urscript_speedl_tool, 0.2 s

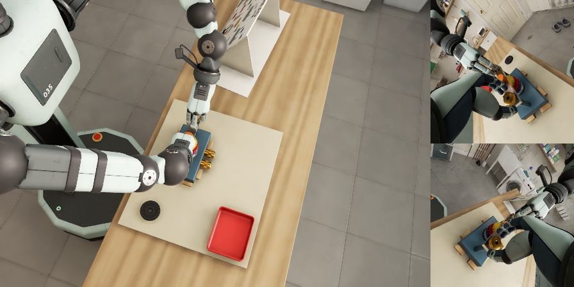R -49 801 345, -2 100 1, 20 -1 98, 37, tips 13 15 104, 20 64 105, 6 64 105, -8 34 55. L -10 800 463, 0 100 -1, 25 1 97, 36, tips 13 -15 104, 20 -64 106, 5 -64 105, -9 -34 55. Base. Camera 936, 5 90 43, 100 -5 0

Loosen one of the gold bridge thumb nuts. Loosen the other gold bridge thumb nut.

speedl(in_tool([0.002, 0.000, 0.000, 0.02, 0.00, 2.00]), a=5) # right
rq_move(139) # right
set_thumb([0.000, 0.000, 0.000]) # right
set_index([0.000, 0.000, 0.000]) # right
set_middle([0.000, 0.000, 0.000]) # right
set_ring([0.000, 0.000, 0.000]) # right
speedl(in_tool([0.000, -0.001, -0.005, -0.01, 0.02, 2.01]), a=5) # left
rq_move(141) # left
set_thumb([0.000, 0.000, 0.000]) # left
set_index([0.000, 0.000, 0.000]) # left
set_middle([0.000, 0.000, 0.000]) # left
set_ring([0.000, 0.000, 0.000]) # left
set_base([0.000, 0.000, 0.00])
